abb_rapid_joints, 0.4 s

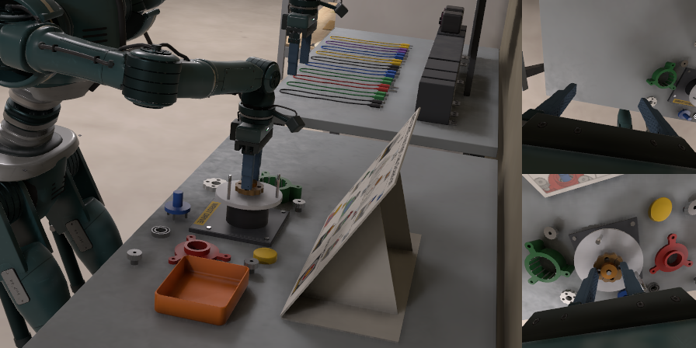R joints 90 19 -99 93 -90 82 -107, 449 -35 919, -1 -1 -100, 1 -100 1, 40. L joints 113 66 -102 101 -79 97 -145, 440 352 1062, 0 0 -100, 0 -100 0, 110. Torso joints 405. Base. Camera 841 -1533 1540, -22 90 -37, 96 27 8
T_ROB_R: MoveAbsJ [89.6,19.3,-98.8,92.9,-90.4,81.5,-107.2], vmax, fine, tool0;
T_ROB_R: g_MoveTo 39.7;
T_ROB_L: MoveAbsJ [112.5,66.1,-102.0,101.0,-79.5,96.8,-145.3], vmax, fine, tool0;
T_ROB_L: g_MoveTo 110.0;
Set_torso [404.5];
Set_base [0.0,0.0,0.0];

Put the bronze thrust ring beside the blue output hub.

T_ROB_R: MoveAbsJ [89.5,19.3,-98.9,92.8,-90.5,81.4,-107.2], vmax, fine, tool0;
T_ROB_R: g_MoveTo 18.7;
Set_base [-0.2,0.0,0.0];
